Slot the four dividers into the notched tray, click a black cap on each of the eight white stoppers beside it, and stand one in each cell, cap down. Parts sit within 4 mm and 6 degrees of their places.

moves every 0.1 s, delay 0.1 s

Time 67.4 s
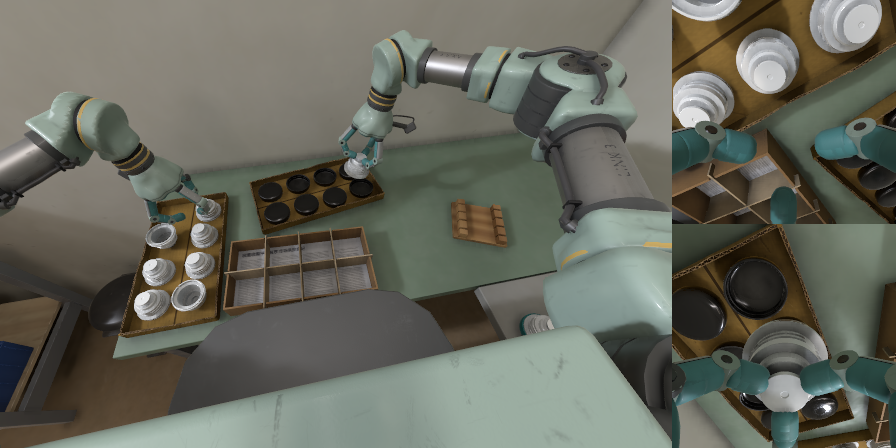C554 R516613379483599496445487417023t500481631i517510631m483510630e576546331 L415619339517598503482500598042t500530633i525486632m476486632e371563275

R507525509502506489500 L489512501498500512500
Rt500511493i486491490m514491490
R502504500t500509495i488493493m512492493
hold
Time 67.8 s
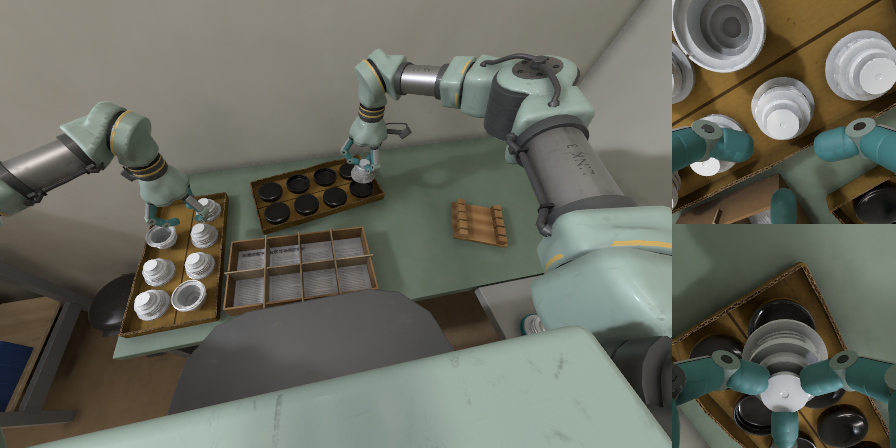C554 R520623384500600499437499423023t500481631i517510631m483510630e567548333 L410624340501600500482500598044t500530633i526485632m474485632e374562279

Rm512492492
hold
hold
hold
L502499499
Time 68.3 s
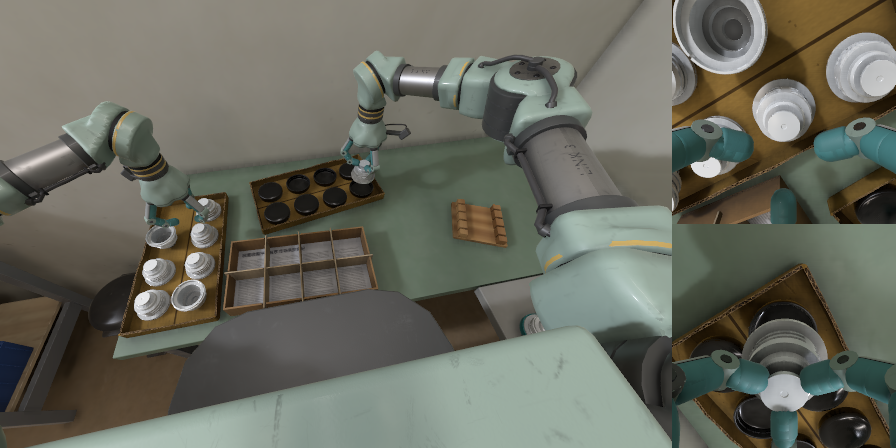C554 R520623384500600499437500423023t500480632i517510631m483510631e567549333 L410625340500600500482500598044t500530633i526485632m474485632e374562279

hold
hold
hold
R501509499501500500500
R500520499
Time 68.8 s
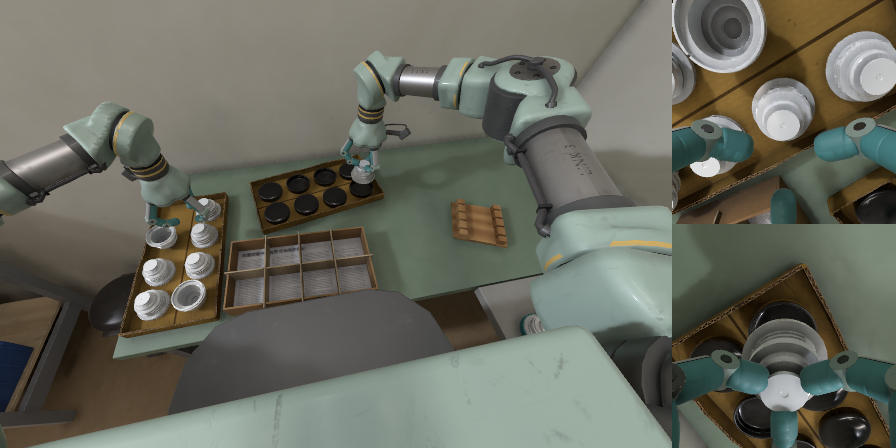C554 R520623384500600499437500423023t500480632i517510631m483510631e567549333 L410625340500600500482500598044t500530633i526485632m474485632e374562279

R500529499
R500529500
R501525499
R501520499i489493493m512493492
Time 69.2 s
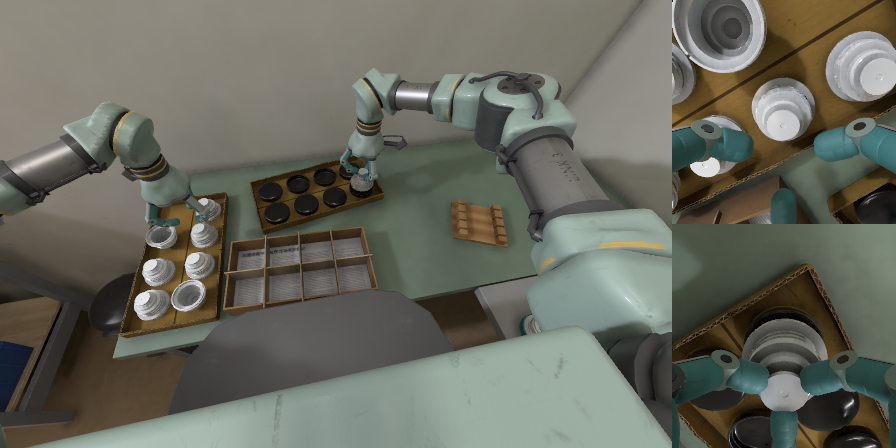C554 R520632385500600500437500423023t500480632i517510631m483510631e566554333 L410625340500600500482500598044t500530633i526485632m474485632e374562279

R501516498
R500514499
R500514498
R501518498t500512493i485491490m515491489
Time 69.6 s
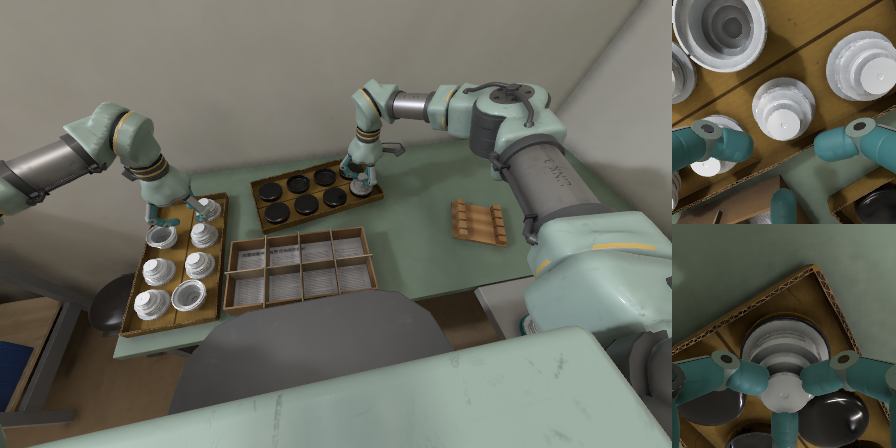C554 R520637385500600501436501423023t500481630i517511630m483510630e565558334 L410624341500600500482500598044t500530633i526485632m474485632e374562280

R501518498t500515492i481489487m519489486
Rt500518489i477486482m523486481 L501500502
Rt500519489i476485482m524485481
Ri476485482m524485481
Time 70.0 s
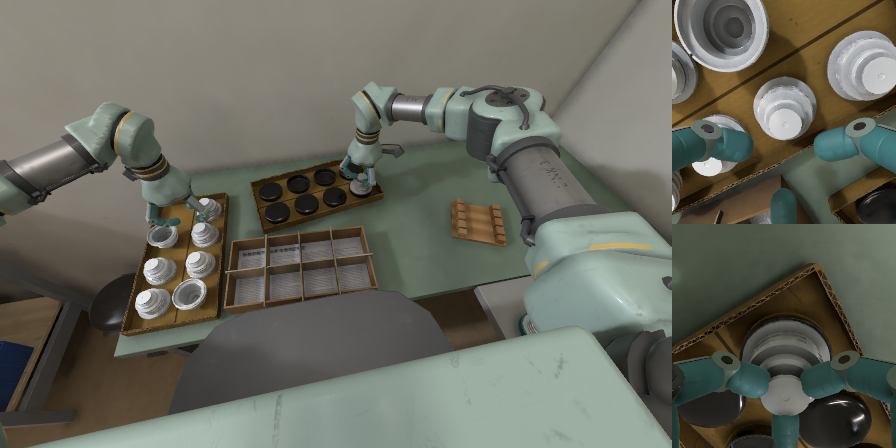C554 R519637386500600501436501423022t500482629i517511628m484510628e564559335 L410625341500600500482500598044t500530633i526485632m474485632e374562281

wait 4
L501499502
hold
hold
hold
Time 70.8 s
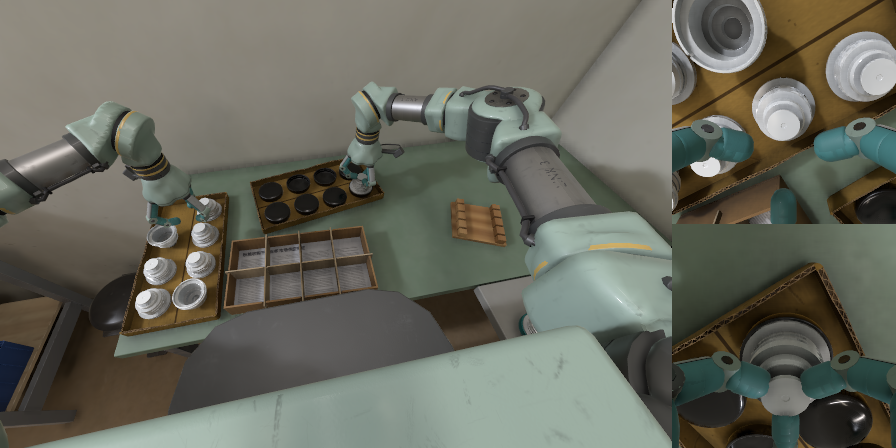C554 R519637386500600501436501423022t500482629i517510628m484510628e564559335 L410625342500600500482500598044t500530633i526485632m474485632e374562282

hold
R502502497
R502487497
R502465496
R501445492500498500500
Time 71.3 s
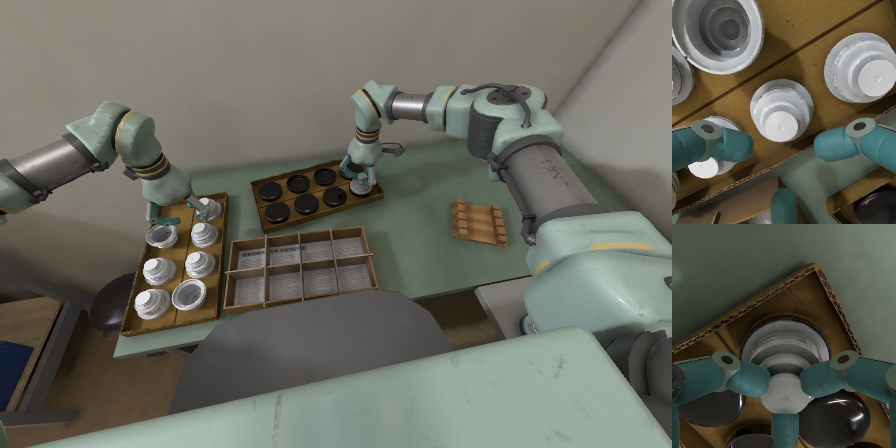C554 R520636385500600500437500423022t500481630i517510629m484510629e564558334 L410625341500600500482500598044t500530633i526485632m474485632e375562280

R499437477500493500500t500517489i479488484m521488484
R497445459500488500500t500514491i483490488m517490488
R495464443500482500500t500512493i486492491m514492491
R494481434499479500500t500513492i484491490m516491489
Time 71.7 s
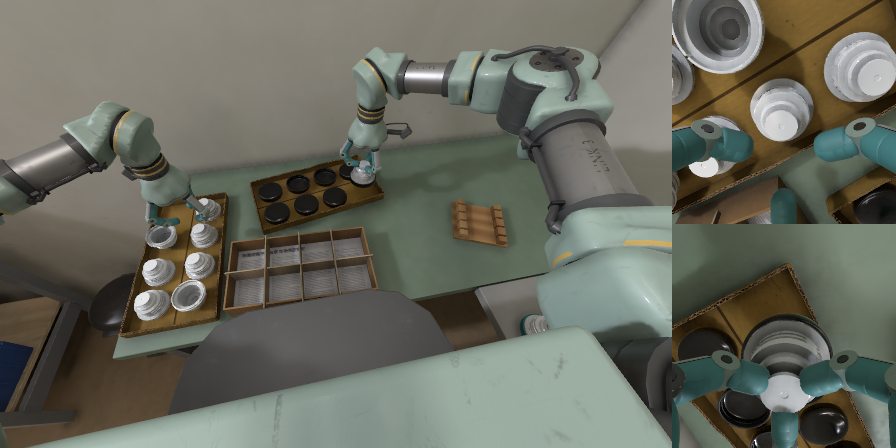C554 R519618377500600501443501418022t500481631i517510630m484510630e571546332 L410624341500600500482500598044t500530633i526485632m474485632e374562280

R493493429499477500500t500514491i483490488m517490487
R493497427499476500500t500516490i481489486m519489486e516490494
R492499425499475500500t500515490m518489486
R492499424499475500500i482489486
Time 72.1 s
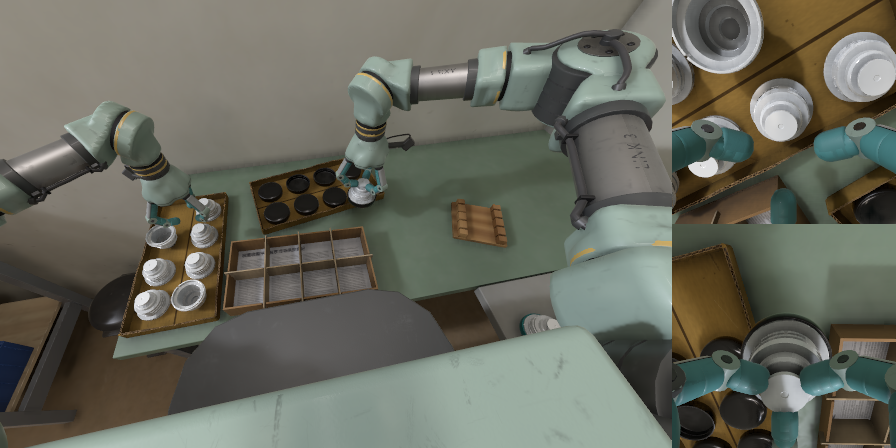C554 R516615355500600501466501406023t500481631i517510630m484510630e580540329 L410625341500600500482500598044t500530633i526485632m474485632e374562280

R493500423499475500500i482489487m517489487
R493499424499476500500
R493499425499476500500
R493500428499476500500t500513492i484491489m515491489
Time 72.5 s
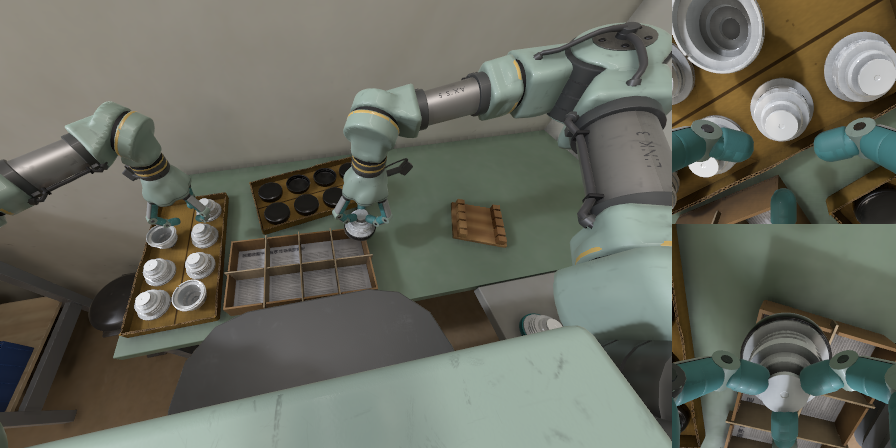C554 R513615330500600501494501400023t500481631i517510630m484510630e582538328 L410625341500600500482500598044t500530633i526485632m474485632e374562280

R494504438499480500500t500512492i485491490m514491490
R496507452499484500500i485491489m515491489
R498507470t500510494i488493493m511493493
R499504485499495500500m512493493
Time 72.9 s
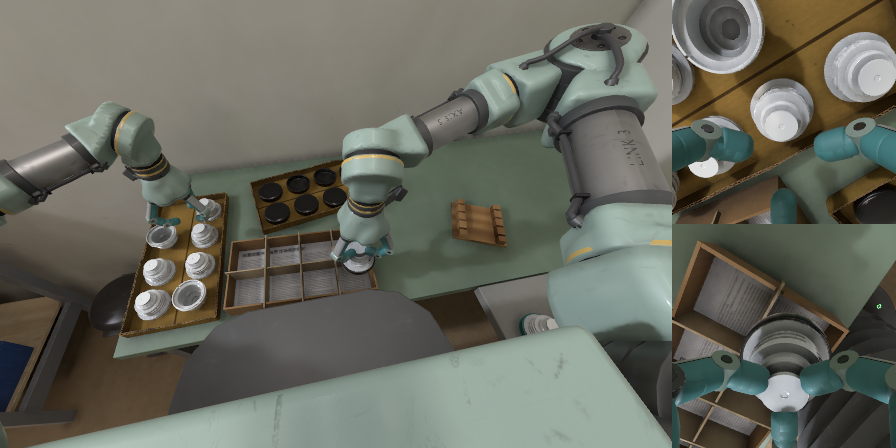C554 R511617310500600500517500401023t500481631i517510630m483510631e575540331 L410625341500600500482500598044t500530633i526485632m474485632e374562280

hold
Ri488492492m512493492
hold
hold
hold
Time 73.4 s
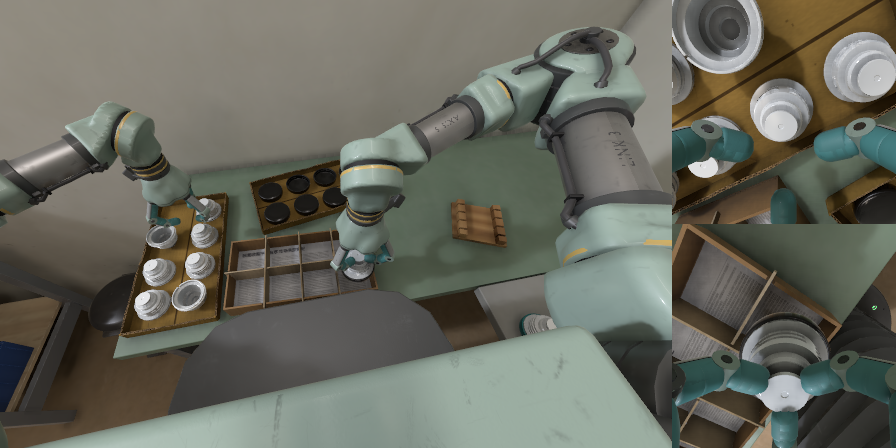C554 R511618309500600499519499402023t500481631i517511631m483510631e575540331 L410625341500600500482500598044t500530633i526485632m474485632e374562280

hold
R502499500
hold
hold
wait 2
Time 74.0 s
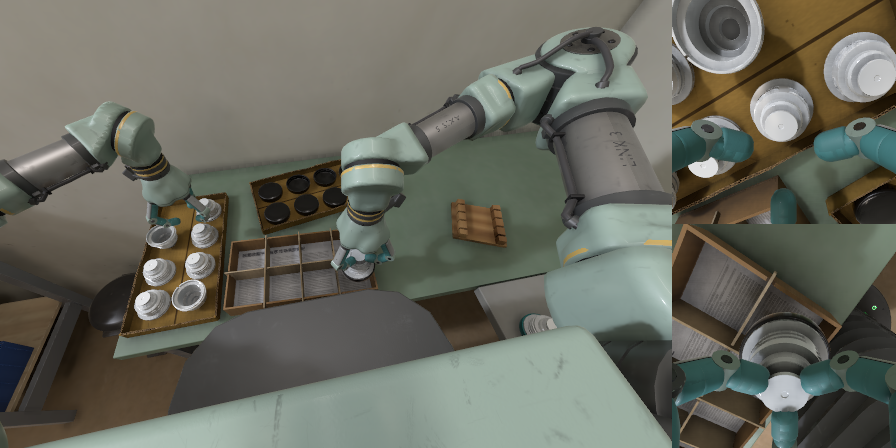C554 R511618309500600499519499402023t500481631i517511631m483510631e575540331 L410625341500600500482500598044t500530633i526485632m474485632e374562280

R499509499501500500500
R499520499
R499530498e493520504
R500533499
R500533499
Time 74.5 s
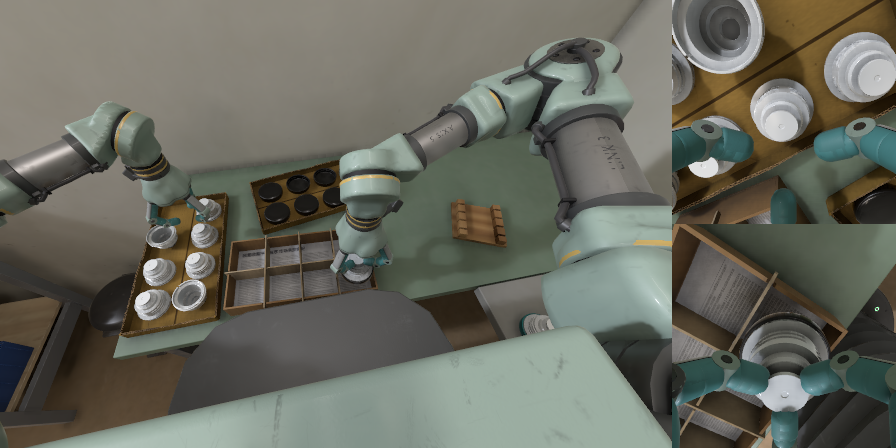C554 R511623309500600500519500402023t500481631i517510631m483510631e574544332 L410625341500600500482500598044t500530633i526485632m474485632e374562280

R501531499
R501526498
R501520498
R501512499
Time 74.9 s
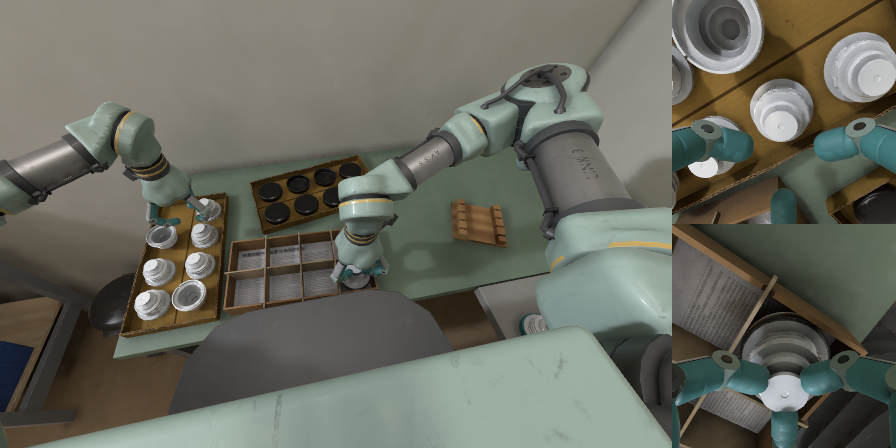C554 R511634309500600500519500402023t500481631i517511631m483510631e572551332 L410625341500600500482500598044t500530633i526485632m474485632e374562280

R501506499
hold
Ri487491490m513492491
Rt500512492i485490488m515491489
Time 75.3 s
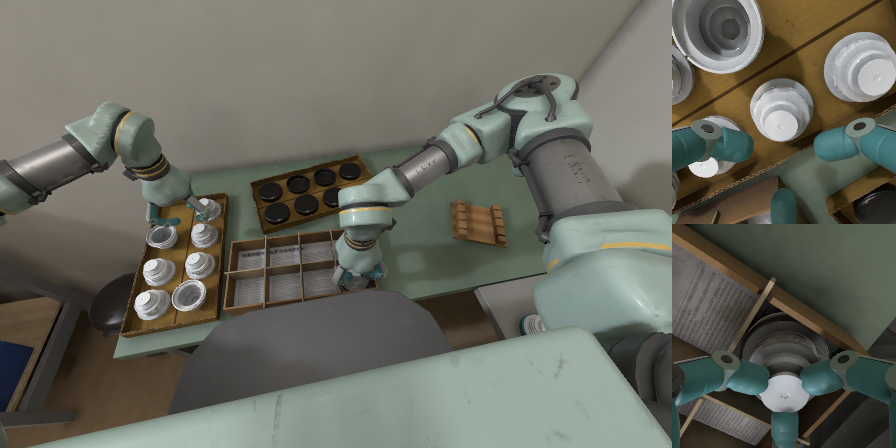C554 R511637309500600500519500402023t500481631i517510631m483510631e572554332 L410625341500600500482500598044t500530633i526485632m474485632e374562280

Rt500514491i483489486m517490487
Rt500507496i491494495m509494495
Rt500500501i500500501m500500501
Rt500498500i501501500m499501500
Rt500497500i502501500m498501500
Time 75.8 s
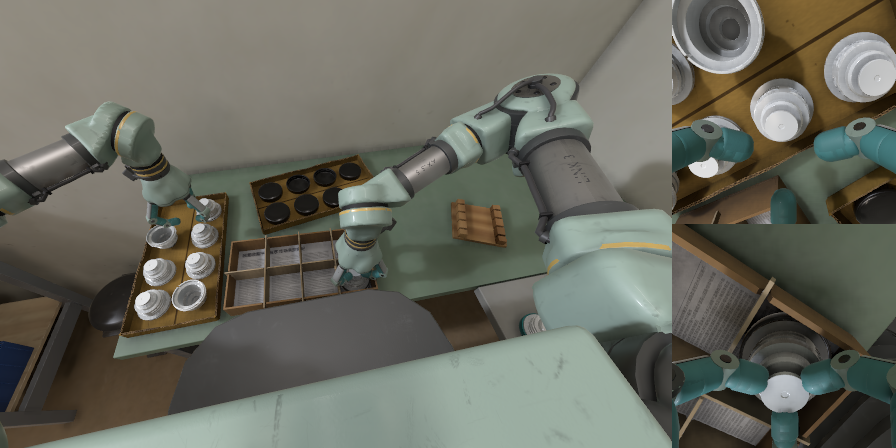C554 R511637309500600500519500402025t500480631i518511631m482511631e572554332 L410625341500600500482500598044t500530633i526485632m474485632e374562280

Rt500496500i503501500m497501500
Rt500492501i506503501m493504501
Rt500491502i508504502m492504502
Ri508505502m491504502
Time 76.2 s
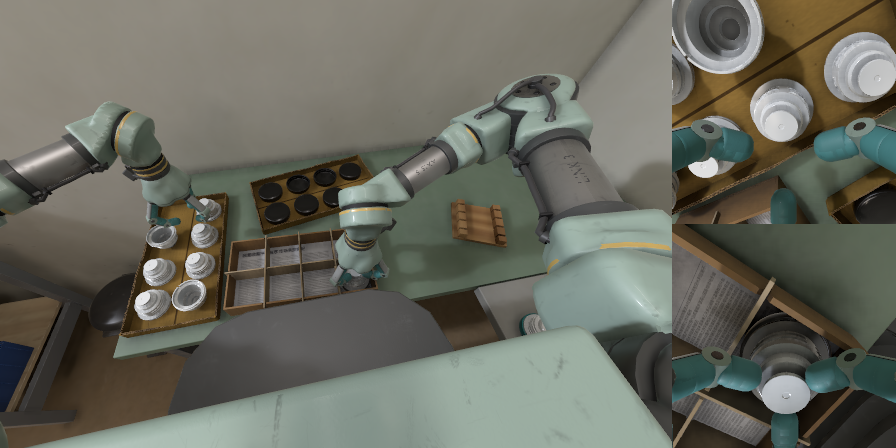C554 R511637309500600500519500402038t500472632i523513630m477514631e572554332 L410625341500600500482500598044t500530633i526485632m474485632e374562280

Rt500498501i508504503m497501501
hold
R501491499i501501502
R501476499i497499500
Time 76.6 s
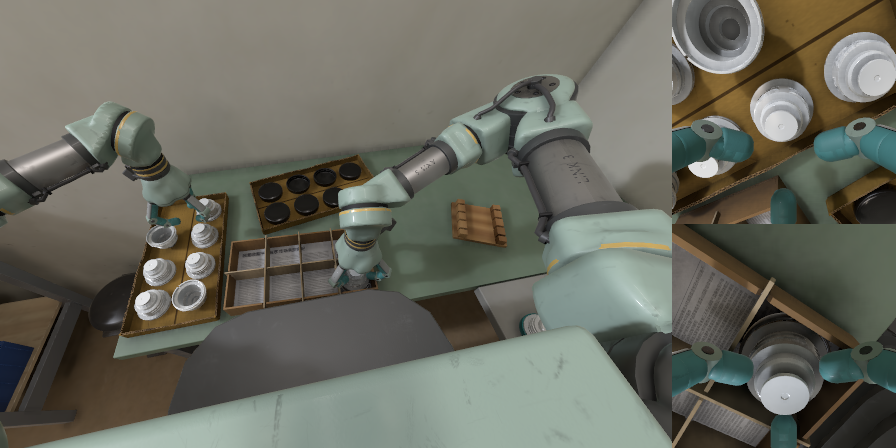C554 R511637309500600500519500402047t500470633i530517633m473515632e572554332 L410625341500600500482500598044t500530633i526485632m474485632e374562280

R499465509500498501500i497498499
R496462527500493500500i498498499
R492469547500488500500
R489481563500484500500
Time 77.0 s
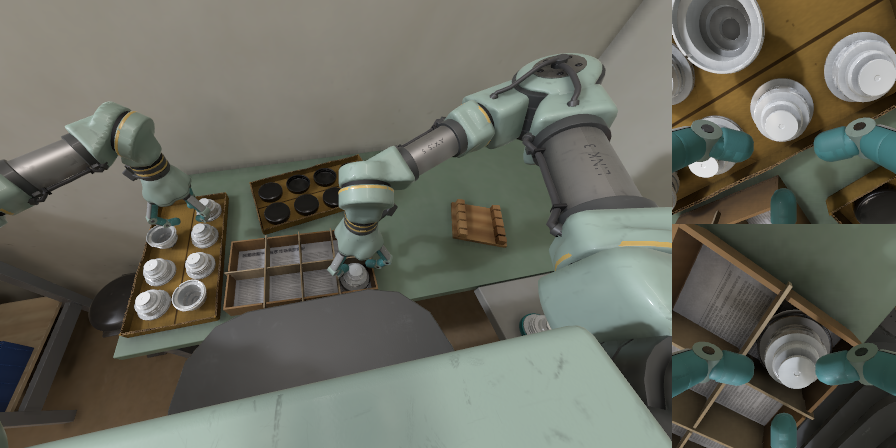C554 R510626316500600500525500403045t500470633i527515633m474515632e574545332 L410625341500600500482500598044t500530633i526485632m474485632e374562280

R487491572500482500500i499500500e493484500
R487497577500481500500
R487499578500481500500
R487499578501480500500
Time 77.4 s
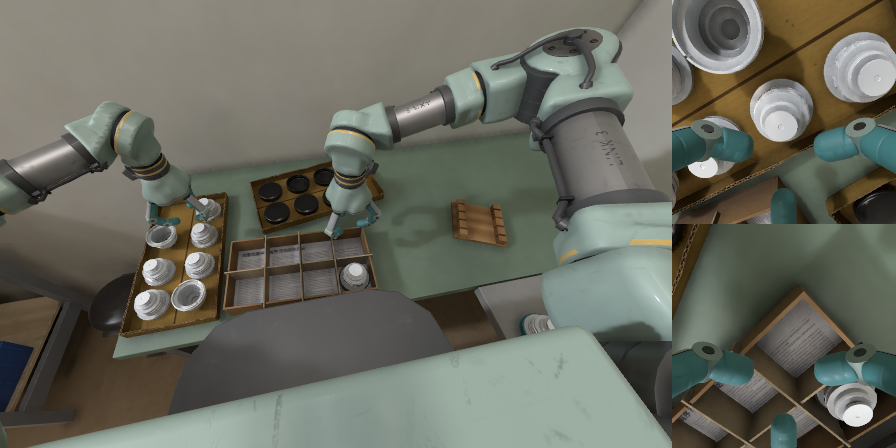C554 R506624337500600499541499409044t500470633i526515633m474515632e572540331 L410625341500600500482500598044t500530633i526485632m474485632e374562280

R487499577501480501500
R488499576501480501500
R490499569501482500500
R492499556501486500500
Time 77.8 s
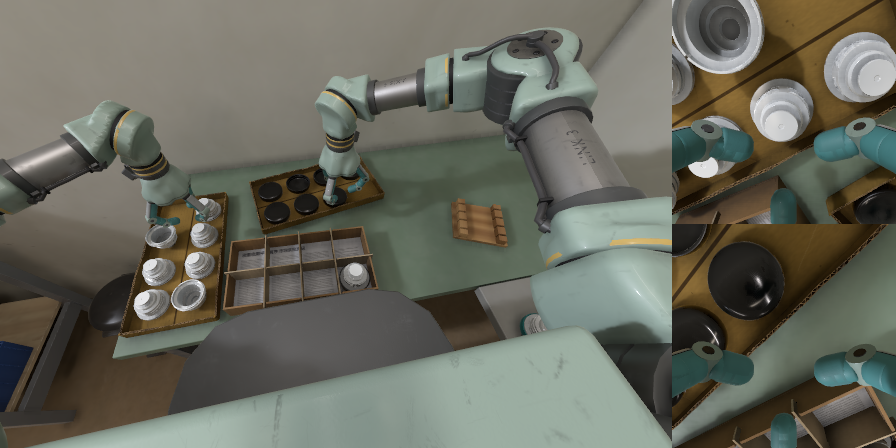C554 R501624366500600499562499422044t500470633i526515633m474515632e560542334 L410624341500600500482500598044t500530633i526485632m474485632e374562280

R494499538501490500500
R497499520
hold
hold
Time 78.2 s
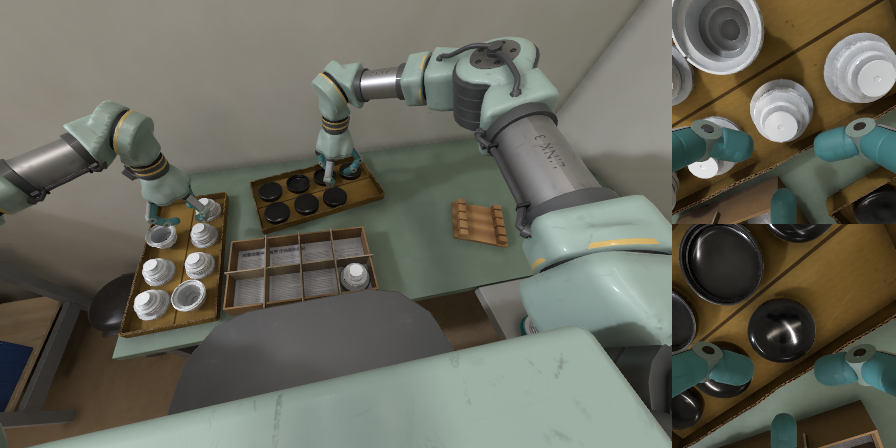C554 R499624376500600499569499427044t500470633i526515632m474515632e553544334 L410625341500600500482500598044t500530633i526485632m474485632e374562280

hold
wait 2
Rt500494505i505503506m495503506
Rt500480513i519511514m481511514
Rt500465514i530517514m470517514
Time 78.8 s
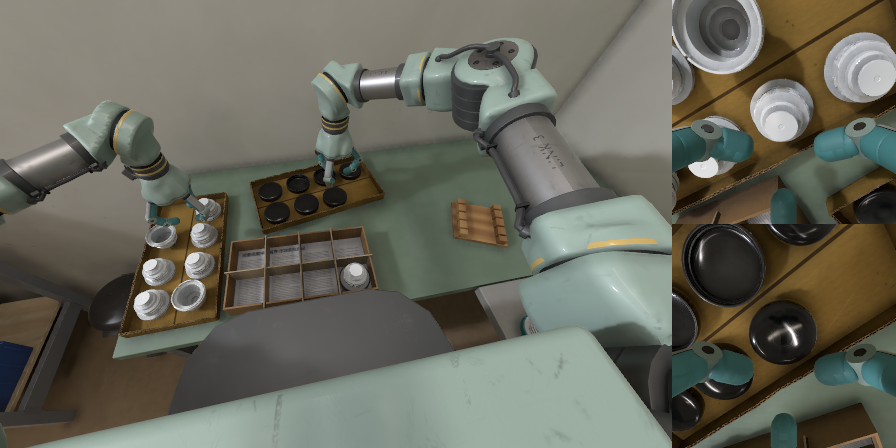C554 R499624376500600500569500428047t500469634i527516634m472516634e553544334 L410624341500600500482500598044t500530633i526485632m474485632e374562280

Rt500460508i534520508m466520508
Rt500470501i526515501m474515501
Rt500483498i516509498m485509498
hold
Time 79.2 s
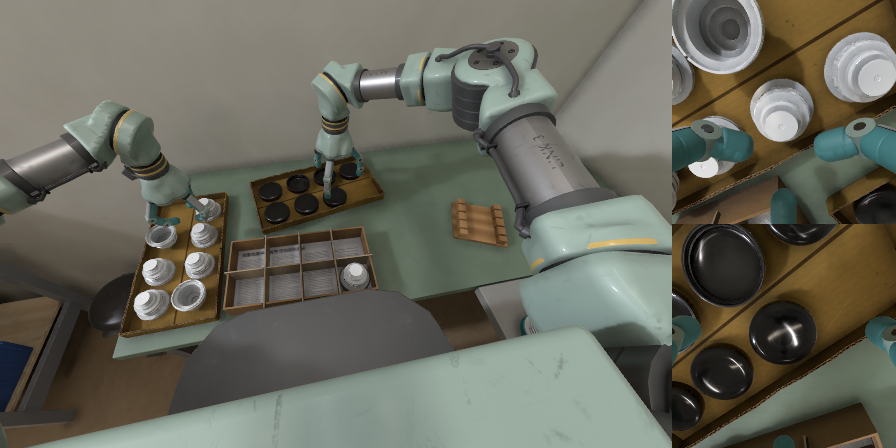C554 R499624376500600500569500428132t500425648i564537648m436537648e553544334 L410624341500600500482500598044t500530633i526485632m474485632e374562280

hold
Rt500499500
Rt500512500i493496500m508496500 L501504498
R501501499t500513500i489494500m511494500 L501514498500499500500
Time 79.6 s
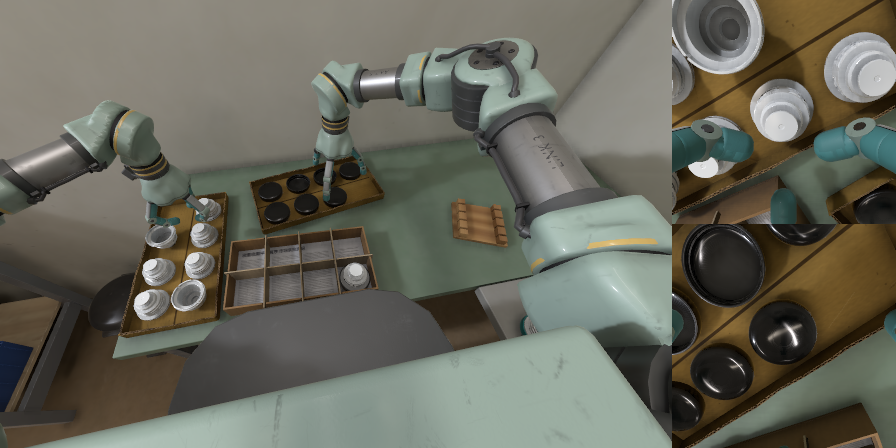C554 R499624376500600500569500428142t500419647i570541647m430540646e553544334 L410624341500600500482500598044t500530633i526485632m474485632e374562280

R501502499t500511500i490494500m510494500 L501524497
R501503499t500507500i491495500m510494500 L500530497
R501503499t500505500i490494500m510494500 L500530498
R501504498t500505500i490494500m510494500 L501526498
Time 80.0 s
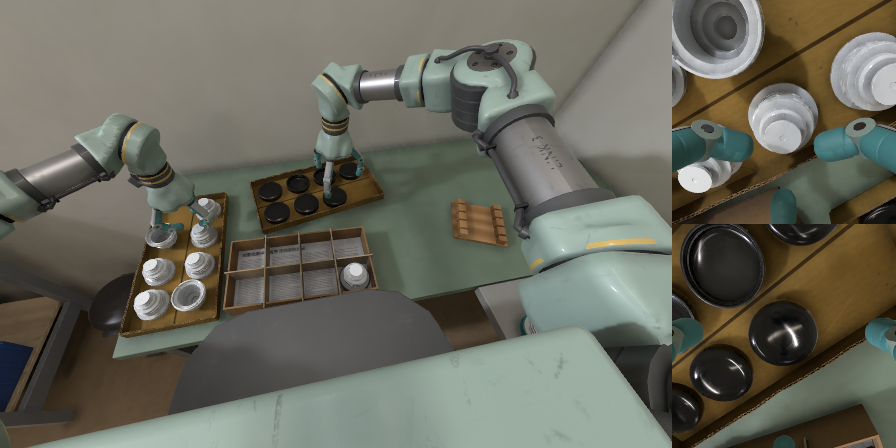C554 R499625376500600500569500428118t500433647i558534647m442533647e553545334 L410631340500600500481500598044t500530633i526485632m474485632e375565279

R501510498t500505500i491494500m510494500 L502519498
R501520498t500507500i490494500m509495500
R501532498t500508500i496498500m504497500
R501540498t500508500i496498500m503498500
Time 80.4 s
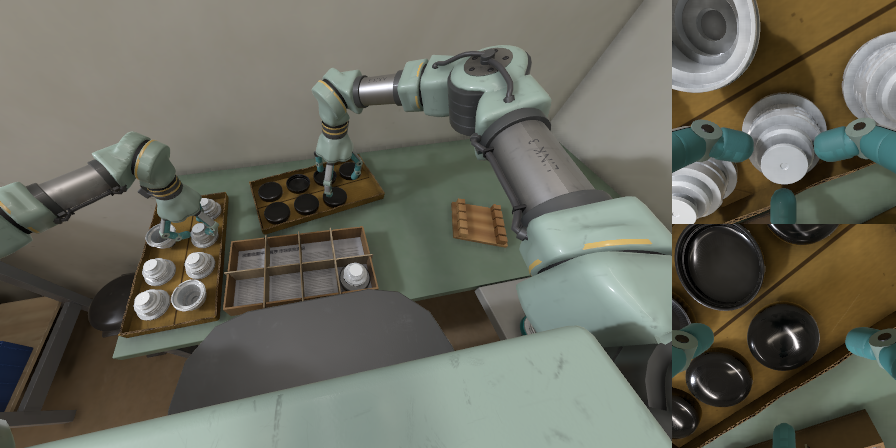C554 R499628376500600500569500428095t500440647i547527647m455526647e552547334 L410639340500600500481500598044t500530633i526485632m474485632e375570279

R501540499t500509500
R501534499t500501499i493496499m507496499
R501523498t500514498i476486495m523487495
R501512498t500504500i495497500m505497500
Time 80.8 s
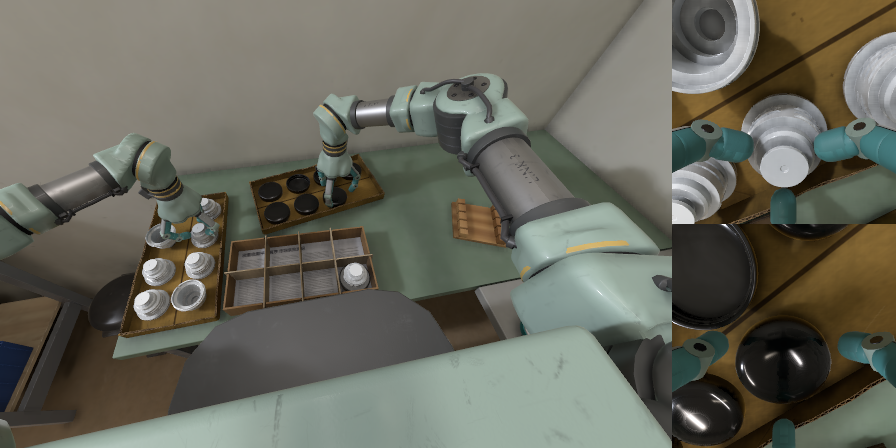C554 R499642376500600500569499428079t500449647i540523646m461523646e550557334 L410639340500600500481500598044t500530633i526485632m474485632e375570279

Rt500501500i506504501m493504501
Rt500499500i509506501m491506501
Rt500499500i508505500m492505501
Ri503501500m493505501 L501499500
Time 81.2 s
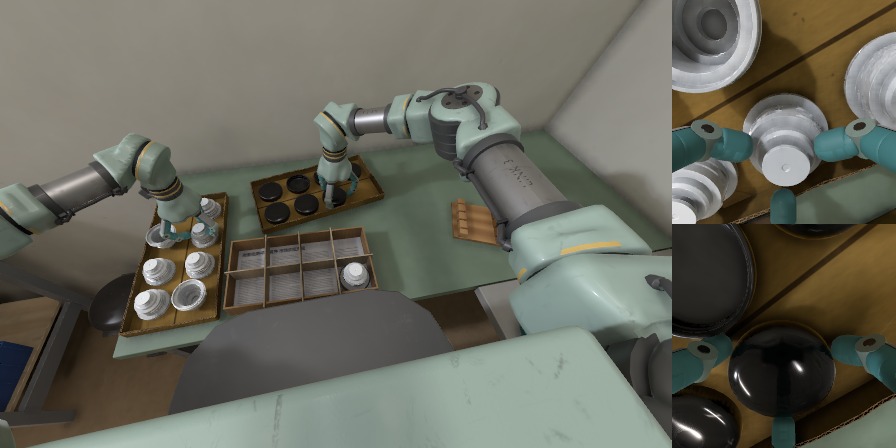C554 R499644376500600500569500428079t500452646i542524647m460523646e550558334 L410639340500600500481500598044t500530633i526485632m474485632e375570279

Ri499500500
Rt500509500i492495500m508496500 Lt500490500i493504500m507504500
Rt500512500i490494500m510494499 Lt500488500i490506500m510506500
Rt500511500i490494500m510494499 Lt500496500i495503500m504503500
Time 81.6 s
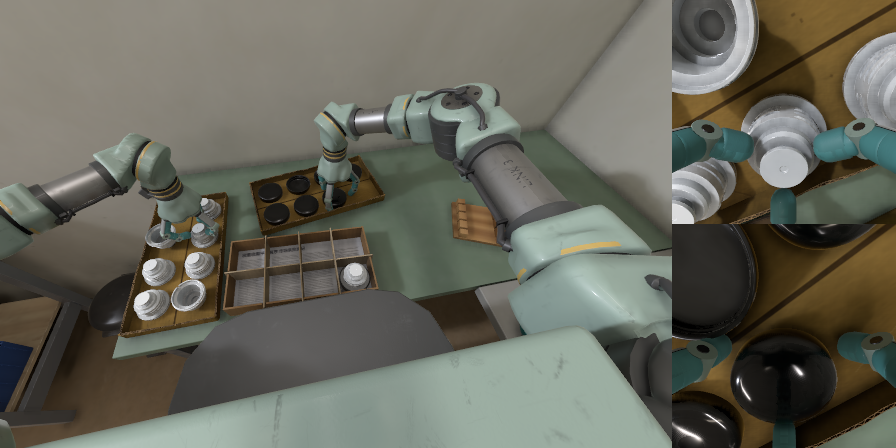C554 R499644376500600499569499428075t500456647i539523647m460524647e550558334 L410639340500600500481500598036t500525633i523487632m477486633e375570279

R502499499t500501500i499499500m501499500 Lt500499498i496502497m504503497
Rt500515496i481489495m520488495
Rt500530489i464479483m537478483 Lt500497499i496502498m504502498
Rt500540482i453473472m548472472 Lt500497499
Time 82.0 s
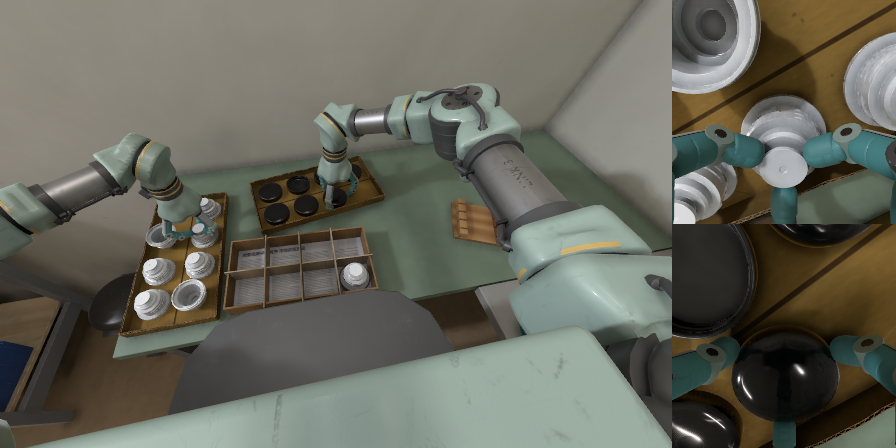C554 R499644376500600500569500428069t500459647i537521647m462523647e550558334 L410639340500600500481500598028t500522631i519489631m481489631e375570279

Lt500497499i496502499m504502499
Ri455474473 Lt500496499i495503498m505503498
Lt500495498i494504497m506504497
R501491499t500537484 L501491499i493504497m506504497
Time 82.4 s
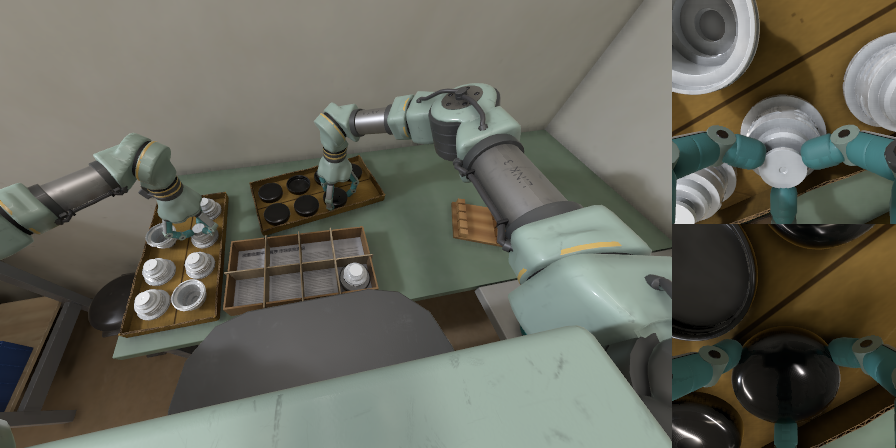C554 R499645376500600500569500427068t500460646i536521646m463523646e550558334 L410639340500600500481500598026t500520631i518489631m482490631e375570279

R501476499 L501477499t500495498i493504496m507504496
R501456497500500502500 L502459499501500498500t500494497i492504496m508504496
R501438494499501506500 L505442498501500495500i492505495m508505495
R502431489497504512500i454474473m546470473 L512434496502500489500
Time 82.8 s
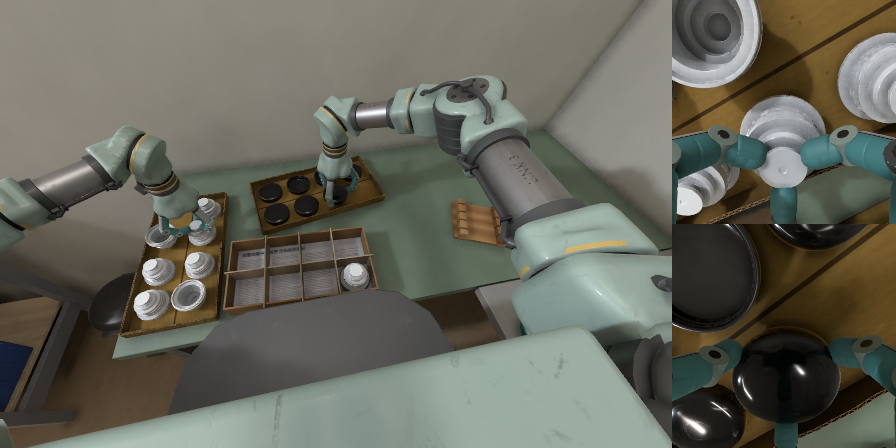C554 R499639376500600500569500428068t500460646i536521646m463524646e551554334 L410634340500600500481500598025t500520632i518490631m483490631e375567279

R503433482495507520500 L521434495503500481500t500493496i490506494m509506494
R503441476493510527500 L528442493505500473500t500492496i489506494m510506494
R503449473491511531500 L533451493506500469500i489506493
R502454472489512532500 L534457492506500467500t500491495i488506493m511507493
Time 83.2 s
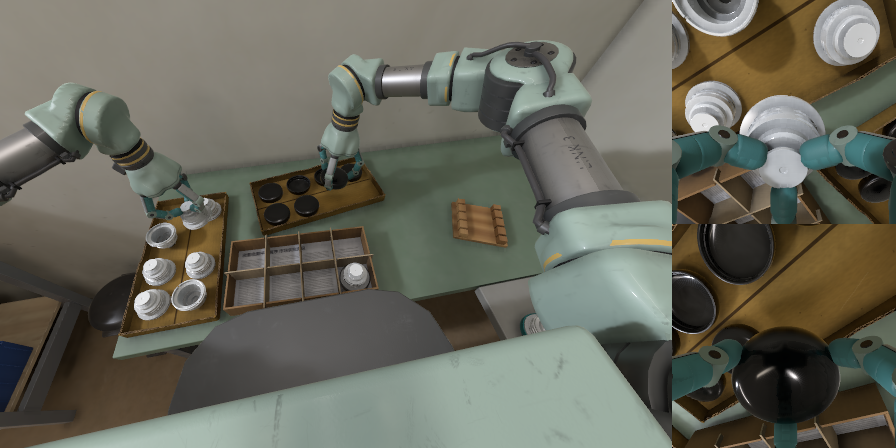C554 R499618371481598496563509423068t500460646i536521646m462523646e566544333 L416613339518598503481500598024t500520632i518490631m483490631e371560275

R502457472488511533500 L534460492506500466500
R502458472487511533500 L534461492507500465500t500490494i487507492m512507492
R502458472486510532500 L534461492507500465500m513508491
R502458472485509532500 L535461493507500465500i486508491m514508491
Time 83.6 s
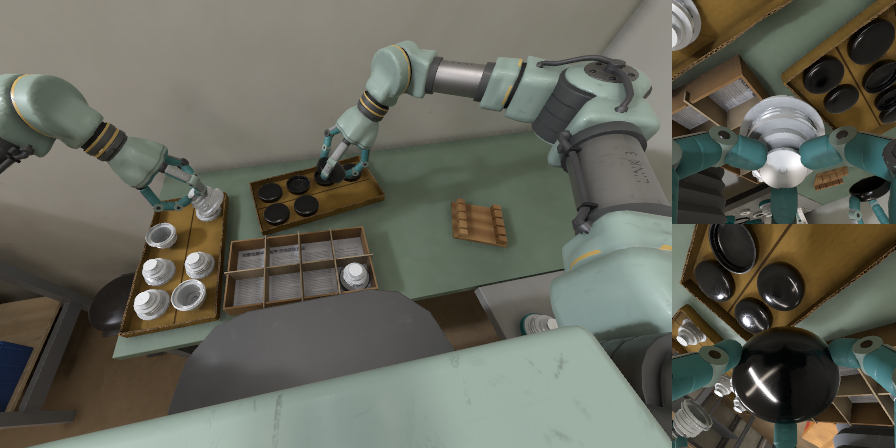C554 R498603362447584490547520414068t500460646i536521646m462523646e587549327 L428599337553584510481500598024t500520631i517490631m483490631e367565269

R501459472484508532500 L535462493507500465500t500489493i486508490m514508490
R501460472483508532500 L535462493507500465500i485509490m515509490
R501460472483507532500 L535463493507500466500
R501459472482506532500 L536463492506500466500t500488493i484509489m516509489
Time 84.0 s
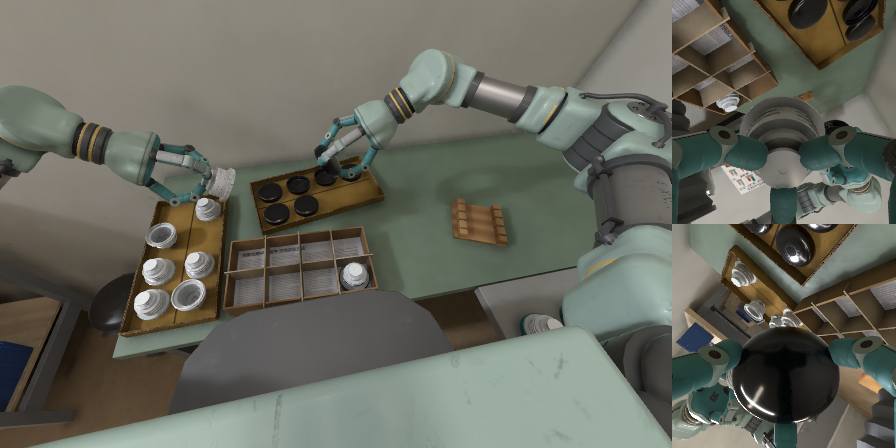C554 R497587352417553484529517406068t500460646i536522646m462523646e604561318 L441585335584552516481500598024t500519631i518490631m483490631e367577263

R500459472482504532500 L536463492506500466500t500487492i483509488m516510488e517545497
R494461472482503530500 L540465494506500467500e523547503
R484464471483502529500 L546468497506500470500t500486492i482510487m517511488
R475472475487501523500m546469472 L549476500505500477500t500486491i481510486m518511486
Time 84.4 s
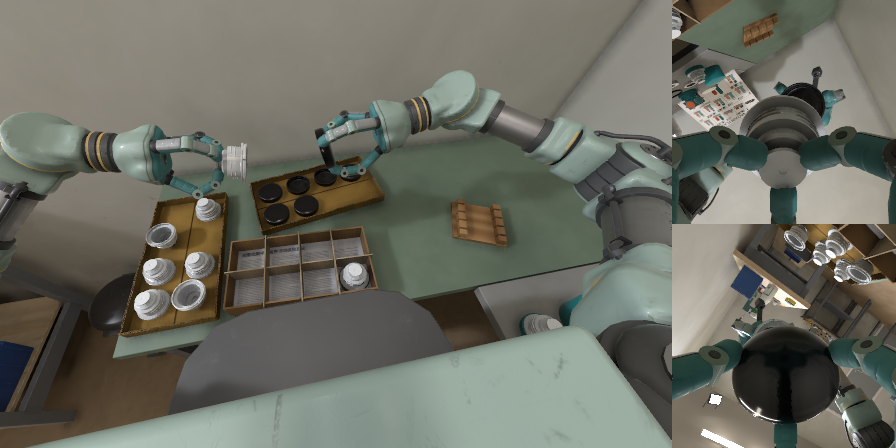C554 R496575344404522482520508402068t500460646i536521646m462523646e609569313 L452574334596521518481500598023t500519631i518490631m483490631e370587262

R469482481491500515500 L545485502503500486500
R472491488496500507500 L534493502501500493500
R481496493 L520497501
hold
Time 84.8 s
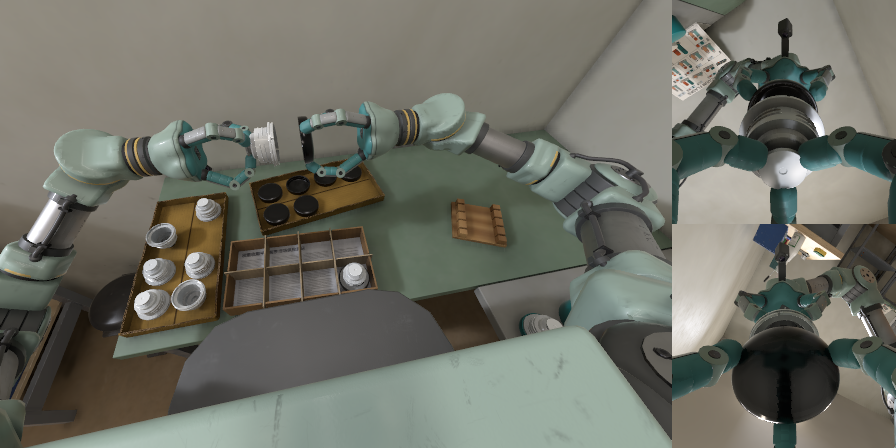C554 R487567338402501481519500402068t500460646i536522646m462523646e605578313 L467567334598501518482500598023t500519631i517490630m483490631e378597267

hold
hold
hold
hold
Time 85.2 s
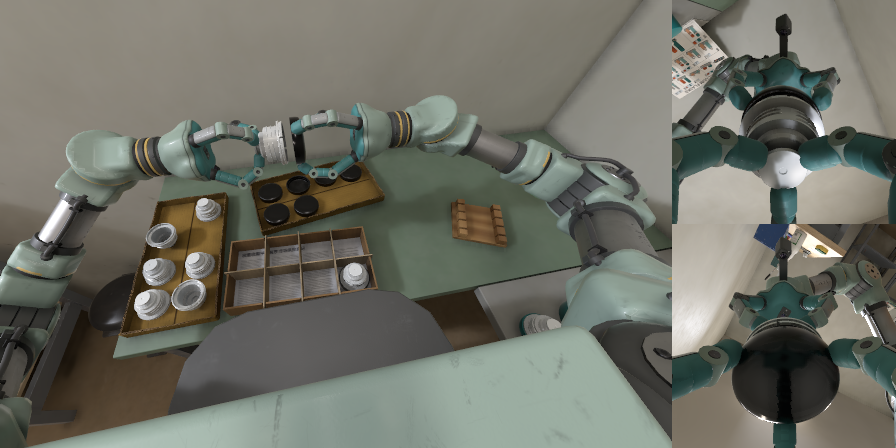C554 R485567337402500481519500402068t500460646i536522646m462523646e604578314 L469567334598500518482500598023t500519631i517490630m483490631e380598268

hold
L499499498
hold
hold
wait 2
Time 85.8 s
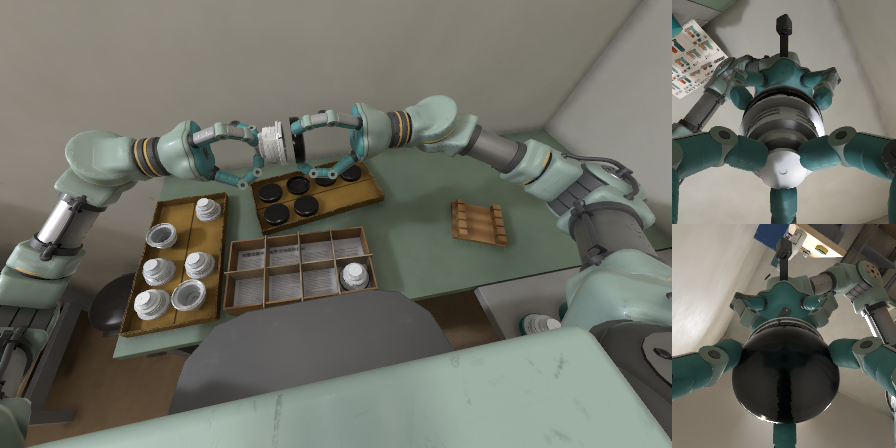C554 R485567337402500481519500402068t500460646i536522646m462523646e604578314 L469567334598500518482500598023t500519631i517490630m483490631e379598268

R497499498 L503498499
R494499498 L506498499
R493499497 L507498500
R493499497 L507498500
hold
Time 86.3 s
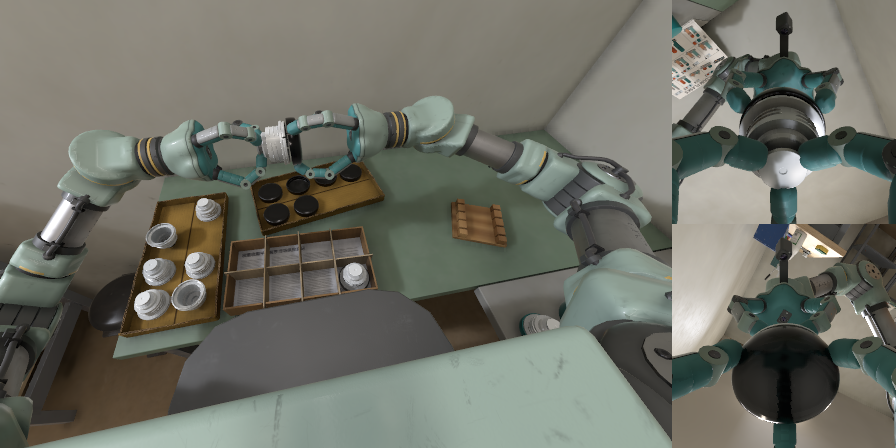C554 R483567337402500481519500402068t500460646i536522646m462523646e602578315 L470567334598500519481500598023t500519631i517490630m483490631e380598269

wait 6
Lm518510487
hold
hold
R495498497e496496504 L505499499
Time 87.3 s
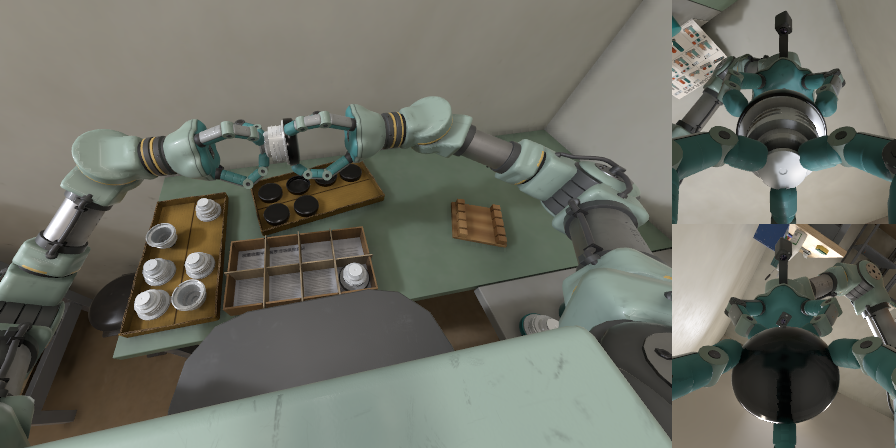C554 R483567337402500481519500402068t500460646i536522646m462523646e602578315 L471567334598500518482500598023t500519631i517490630m483490631e380598269

R491498496e492497506 L508499500
R489498496 L511499501
R487499495m546470473 L514499501t500486492i480511486m519511487
R487499494i456473474m547473473 Lt500484491i479513485m521513485
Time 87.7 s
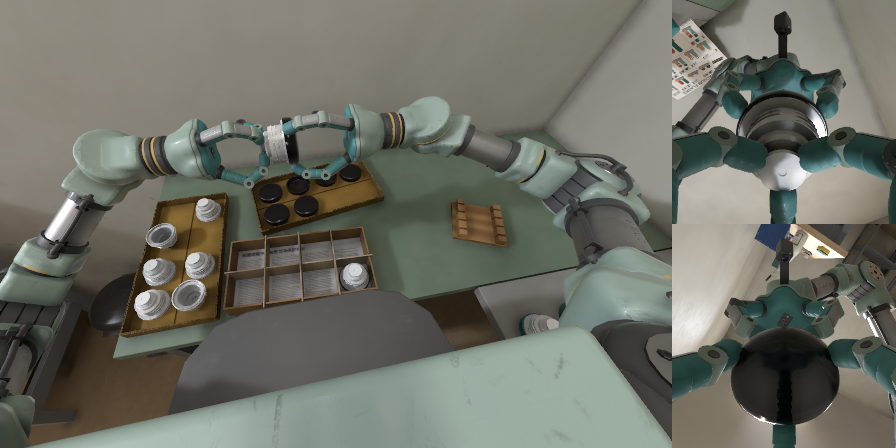C554 R482568337402500482518500402068t500460646i535521645m462522646e602577315 L471567335598500519481500598023t500518630i517489629m483490629e381598270

Lt500483489i477514482m523514482
Lt500482489i476514481m524514481
Li476515481m524515481
Lt500482489
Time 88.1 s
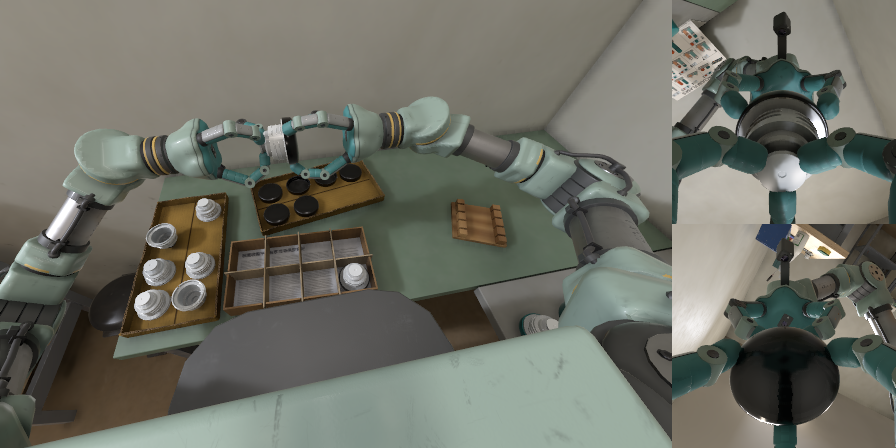C554 R482567337402500482518500402068t500459646i536520645m463523646e602577315 L472567335598500519481500598023t500518629i517490628m484490628e381598270

hold
R493499495 L509499498
R501499496 L501499496
R504499497 L497499496
hold
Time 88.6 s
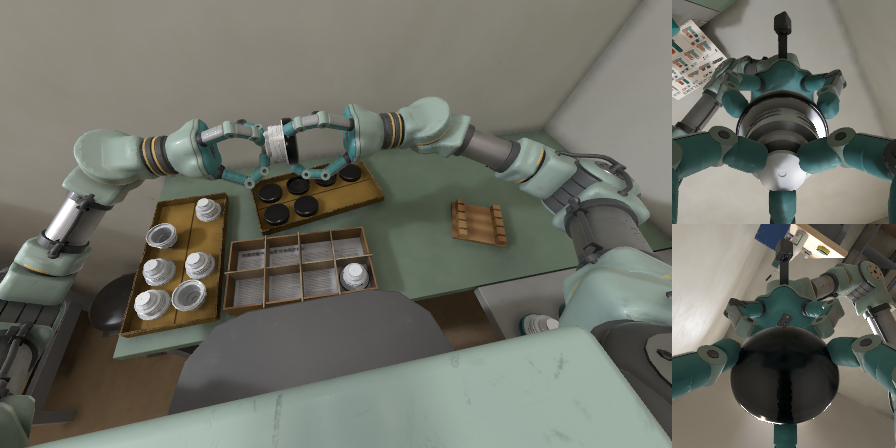C554 R482568337402500482518500402067t500459646i536520646m463523646e602577315 L471567335598500519481500598023t500518629i517490629m484490629e381598270

hold
R503499499 Lt500483488i477513481m522514481
L498499499t500484490i478512483m521513483
Lt500485490i479512484m520513484
Rt500530489i463480483m536477483 Lt500486491i480511485m519512485
Rt500511498i486493497m513492497 Li481511486m518512486
Rt500499500i501500500m499500500 Lt500486491m518511486
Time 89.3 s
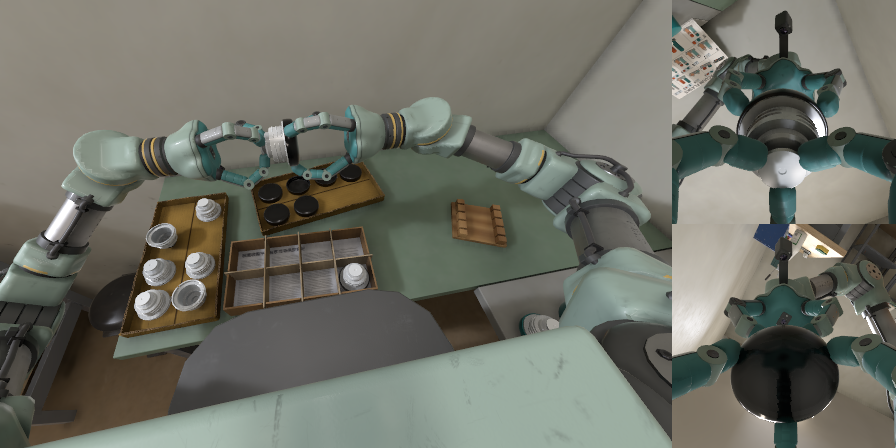C554 R482568336402500482518500402068t500459646i537520646m463523646e602578315 L471567334598500518482500598023t500519631i518490630m484490630e380598269

Rt500498500i501501500m499501500 Li482510487m517511487
Rt500497500i502501500m498501500 Lt500487492
Rt500497500i503502500m497502500
Rt500496500i503503500m496501500
